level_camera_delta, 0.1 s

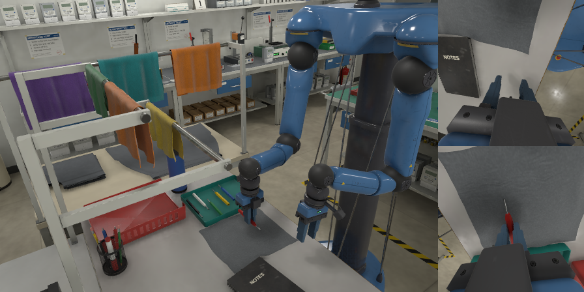R 77 789 953, 0 100 1, -86 0 -52, 13. L 253 753 812, -15 98 -9, 85 18 50, 41. Base. Camera 834, -2 45 89, 100 5 0

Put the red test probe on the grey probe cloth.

R503507482499500500496 L500500500
